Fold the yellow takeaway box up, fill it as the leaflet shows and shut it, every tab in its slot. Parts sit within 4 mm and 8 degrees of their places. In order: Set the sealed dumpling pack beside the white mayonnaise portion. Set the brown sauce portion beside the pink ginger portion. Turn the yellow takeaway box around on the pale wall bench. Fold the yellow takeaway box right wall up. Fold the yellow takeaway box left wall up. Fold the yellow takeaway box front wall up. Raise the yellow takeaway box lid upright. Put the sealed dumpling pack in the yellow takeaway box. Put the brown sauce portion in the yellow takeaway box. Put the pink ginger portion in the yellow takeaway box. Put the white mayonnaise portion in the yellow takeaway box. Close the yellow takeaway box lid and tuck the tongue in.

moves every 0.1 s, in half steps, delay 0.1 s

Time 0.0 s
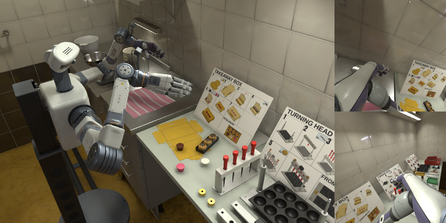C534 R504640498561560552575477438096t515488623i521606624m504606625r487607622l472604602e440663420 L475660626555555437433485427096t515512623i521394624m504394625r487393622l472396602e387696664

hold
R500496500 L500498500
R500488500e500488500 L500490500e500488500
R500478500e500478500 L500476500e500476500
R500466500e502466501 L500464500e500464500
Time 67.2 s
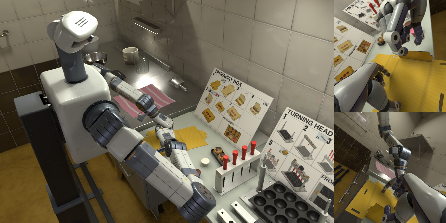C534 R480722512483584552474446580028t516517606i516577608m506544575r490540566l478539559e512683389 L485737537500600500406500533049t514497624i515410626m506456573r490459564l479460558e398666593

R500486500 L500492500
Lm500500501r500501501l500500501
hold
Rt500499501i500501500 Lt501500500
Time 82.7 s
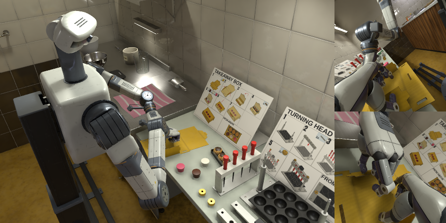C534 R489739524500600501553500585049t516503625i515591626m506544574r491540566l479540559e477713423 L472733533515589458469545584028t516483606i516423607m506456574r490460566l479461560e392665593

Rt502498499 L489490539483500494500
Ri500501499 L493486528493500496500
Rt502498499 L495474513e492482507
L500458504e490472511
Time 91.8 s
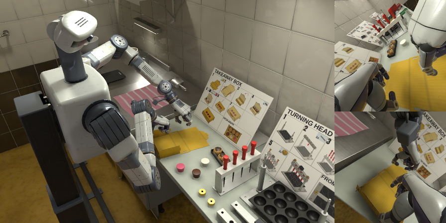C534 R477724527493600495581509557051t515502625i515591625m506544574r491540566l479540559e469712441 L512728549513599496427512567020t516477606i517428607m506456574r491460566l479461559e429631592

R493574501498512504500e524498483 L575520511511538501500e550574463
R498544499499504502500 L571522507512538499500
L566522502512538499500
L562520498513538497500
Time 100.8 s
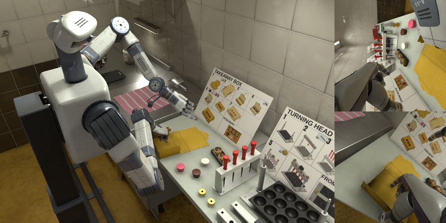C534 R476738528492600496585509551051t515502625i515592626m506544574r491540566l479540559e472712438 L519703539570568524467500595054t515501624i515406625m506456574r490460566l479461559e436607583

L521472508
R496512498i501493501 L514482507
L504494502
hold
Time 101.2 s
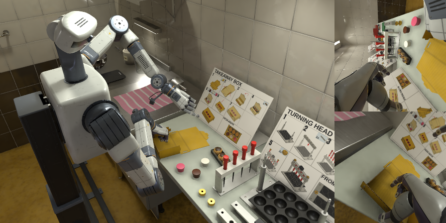C534 R476738528492600496585509551051t515502625i515592625m506544574r491540566l479540559e472712438 L522699540570568524467500594054t515501624i515406625m506456574r490460566l479461559e435605583

hold
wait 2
Ri501493501 L501502503
hold
hold
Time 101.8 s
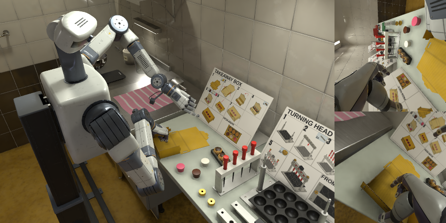C534 R476738528492600496585509551051t515502625i515592625m506544574r491540566l479540559e472712438 L522699540570568524467500595054t515501624i515406625m506456574r490460566l479461559e435605583

hold
L517528506495500513500t500495498i499509494
L535556511490500529500t500490492i500514486
L546576519487498538500t500488486i501514483
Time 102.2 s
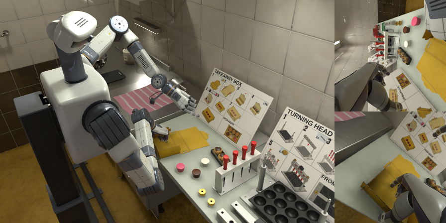C534 R476738528492600496585509551051t515502625i515592625m506544574r491540566l479540559e472712438 L522700540568569523468500595052t515499624i515409624m506456574r490460566l479461559e435607584

L547578522487498538500t501489484i502510488e517618511
Ri502492501 L546578521487500538500t501489489i501508495e527616496
L544576515486500538500t500495495i500503499e541606476
Ri502493500 L546576514485500539500t500497498i500503500e553596457
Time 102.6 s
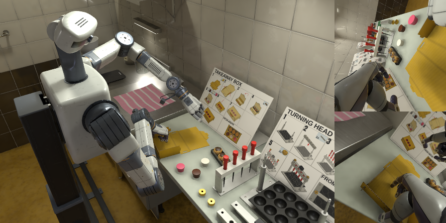C534 R476738528492600496585509551051t515502625i515591625m506544574r491540566l479540559e472712438 L531716544548586517467499594028t516484608i517425608m506456574r490460566l479461559e439629586

L546576514486500538500t500498499e561594441
L542568514487500534500t500492498i501507498m500500498r500500498l500500499e559588431
L536560514490500529500t500498500i500502500m500500501r499500500l500501500e559576422
Ri501493501 L529550513492500525500t501493499i501508498m500500498r500500498l500500499e555566413
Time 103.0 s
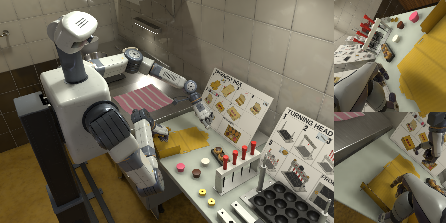C534 R477738528492600496585509551051t515502625i515591625m506544574r491540566l479540559e472712438 L538730546525597508467501595021t516479606i517429607m506456574r490460566l479461559e450647576

L517532506t501501501i500497501m500500501r500500501l500500501e539542441
L507512504499498506500e515516474
L502502505t500503501i499495501
hold
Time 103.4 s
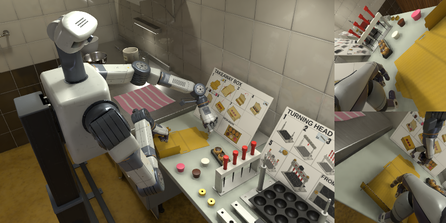C534 R477738528492600496585509551051t515502625i515591625m506544574r491540566l479540559e472712438 L542737546513599504467501595018t517476606i517431607m506456573r490460565l478461559e457656564

Ri501493501
hold
L502514501
L502534501
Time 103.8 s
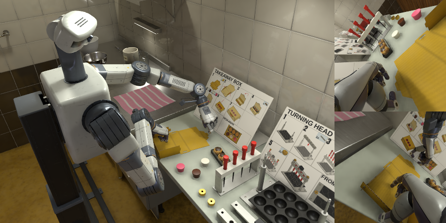C534 R476738528492600496585509551051t515502625i515591625m506544574r491540566l479540559e472712438 L542737547513599504467500594020t517478607i517429607m506456574r490460566l478461560e457657563

L500544500
L502536501
L501522503
L500510500
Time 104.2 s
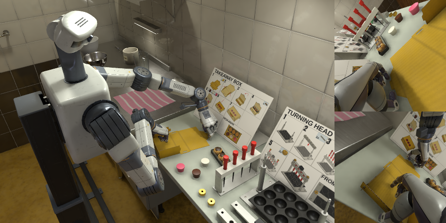C534 R476738528492600496585509551051t515502625i515591625m506544574r491540566l479540559e472712438 L542744547513599504467501594020t517478606i517429607m506456574r490460566l478461560e459662558

Li500499501
hold
hold
Lt501493500i501506501
Ri501492502 L501506503t501495500i500500501
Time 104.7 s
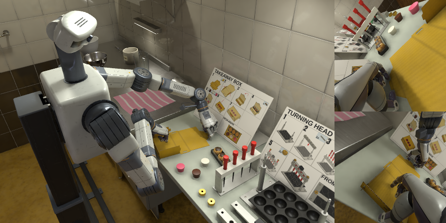C534 R476738528492600496585509551051t515502625i515591625m506544574r491540566l479540559e472712438 L542744547513599504467501594018t517477606i517430607m506456574r490460566l478461560e459662558

L501506503t500497499i500503500m500500499r500500499l501500499
Ri501492501 Lt500496498i500504499m500500497r500500497l501500497
hold
Lt501496499i501504499m500500497r500500497
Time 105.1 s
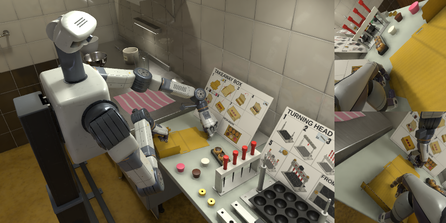C534 R476738528492600496585509551050t515502625i515591626m506544574r491540566l479540559e472712438 L542744547513599504467500594010t517471605i518435606m506456571r490460563l479461557e459662558

Lt501496499i501504499m500500497r500500497l501500498
Lm500500497l501500498
Lt500495499m500500497r500500497l500500498
Ri502494500 Lt500495499i500504500m500500497r500500497l500500498
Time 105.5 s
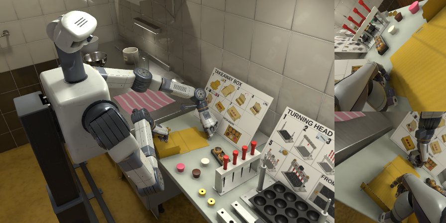C534 R476738528492600496585509552050t515502625i515590626m506544574r491540566l479540559e472712438 L542744547513599504467500594009t518470605i518436606m506456568r490460561l479461555e459662557

L499494502m500500497l500500498
L500482500i501505499m500500497r500499497l500499498
L499470502502502496500t501494498i501506498m500500497l500499498
L497466501505500491500
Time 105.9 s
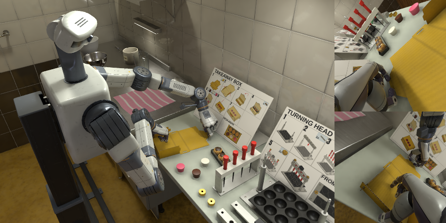C534 R477738528492600496585509551050t515502625i515590625m506544574r491540566l479540559e472712438 L542742547513599504467500594008t517470606i518436607m506456565r490460558l479460553e458661559

Ri501495501 L496458500506500483500m500499499r499499499l500499499
L492452498507500477500
L486442497509500473500
L480438495508500471500r500498499l500499499
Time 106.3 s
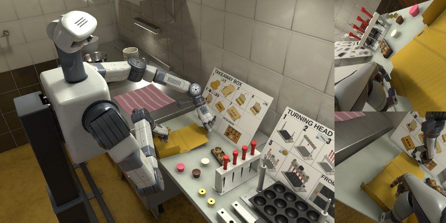C534 R476738528492600496585509551050t515502625i515591626m506544574r491540566l479540559e472712438 L541734547525596509467500594009t518469606i518436607m506455563r490459556l478459551e452654571

L475438492509500469500
Ri501495501 L471440492509500469500
L467442490511500470500
Ri501496500 L463444488511502470500
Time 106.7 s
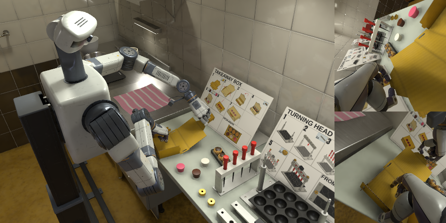C534 R476738528492600496585509551050t515502625i515590626m506544574r491540566l479540559e472712438 L537721545545588516467500594008t518469606i518436607m506455563r490457556l478458550e441644583

L461448485510502471500
L458452481506502474500
L452454480506502479500e528346463
Ri501496501 L449458481505500482500e524366456
